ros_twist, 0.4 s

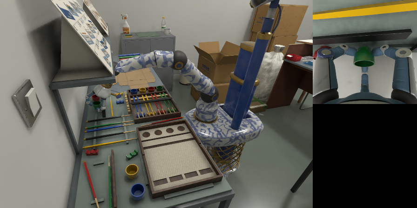R 739 -49 36, 50 -5 -86, 50 83 24, 38, tips 0 -29 132, 23 13 132, -22 13 132. Base. Camera 610 811 569, -21 -81 -54, -97 25 0

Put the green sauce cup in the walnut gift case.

twist: {linear: {x: -0.158, y: 0.173, z: 0.047}, angular: {x: 0.27, y: -0.34, z: -0.86}}
gripper: {position: 0.023}
thumb: {thumb_x: 0.000, thumb_y: 0.000, thumb_z: 0.000}
index: {index_x: 0.001, index_y: -0.003, index_z: -0.003}
middle: {middle_x: -0.001, middle_y: -0.003, middle_z: -0.001}
cmd_vel: {linear: {x: 0.000, y: 0.000}, angular: {z: 0.000}}
